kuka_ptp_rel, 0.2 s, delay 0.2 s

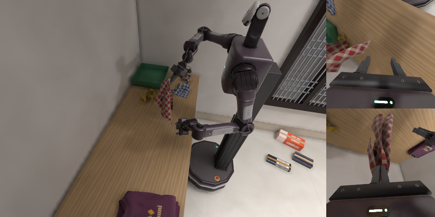R joints 83 43 -86 122 -54 -25 119, 484 2 427, 47 47 -75, -66 75 6, 3. L joints -21 4 26 112 -77 -44 78, 378 223 195, 41 -41 -82, -23 82 -52, 60. Torso joints 940. Base. Camera 339 985 1145, 13 -70 -70, -98 -21 2

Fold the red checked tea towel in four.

R: PTP_REL {A1 -0.13, A2 0.13, A3 -0.09, A4 0.08, A5 0.42, A6 -0.13, A7 -0.51}
R: GRIP(0.0)
